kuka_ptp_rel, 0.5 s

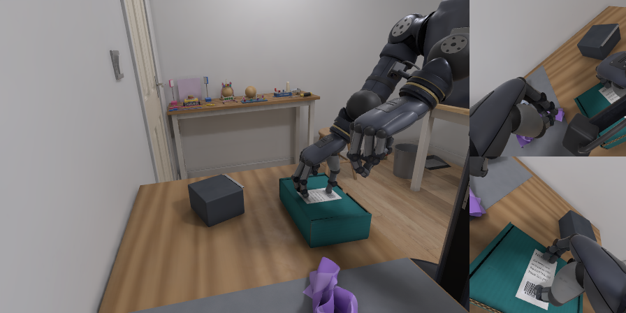R joints 34 1 -49 97 -6 -96 53, 536 24 80, 3 0 -100, 99 -11 3, 47, tips 15 16 124, 24 78 125, 7 78 125, -10 40 66, -21 39 60. L joints 67 51 -70 124 40 -79 64, 525 163 194, 11 -1 -99, -99 10 -11, 0, tips 16 -43 122, 25 -51 126, 6 -50 125, -10 -41 60, -22 -41 54. Torso joints 712. Base. Camera 858 549 413, -21 -91 -37, -97 25 -7

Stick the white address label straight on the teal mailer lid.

R: PTP_REL {A1 0.06, A2 0.07, A3 0.25, A4 0.33, A5 0.12, A6 -0.33, A7 -0.27}
R: GRIP(47.3)
L: PTP_REL {A1 0.00, A2 -0.03, A3 0.00, A4 -0.16, A5 0.04, A6 0.09, A7 -0.09}
